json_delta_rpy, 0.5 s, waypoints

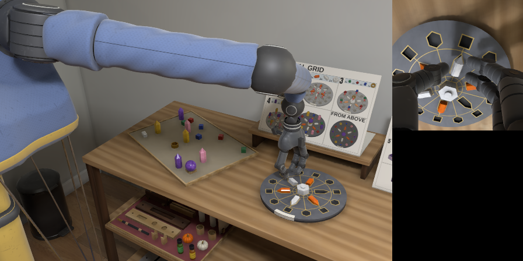R 740 -555 63, 0 -1 -100, 99 -15 0, 27, tips 0 -26 176, 15 24 178, -15 24 178. Base. Camera -411 -1238 981, 62 62 -48, 68 -73 -7

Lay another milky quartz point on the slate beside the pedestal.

{"arm": {"position": {"x": 0.3, "y": -0.6, "z": 3.2}, "rotation": {"roll": 0.0, "pitch": 0.1, "yaw": 0.0}, "grip": 0.20, "thumb": {"thumb_x": 0.0, "thumb_y": -2.0, "thumb_z": 0.0}, "index": {"index_x": 0.0, "index_y": 2.0, "index_z": 0.0}, "middle": {"middle_x": 0.0, "middle_y": 2.0, "middle_z": 0.0}}}
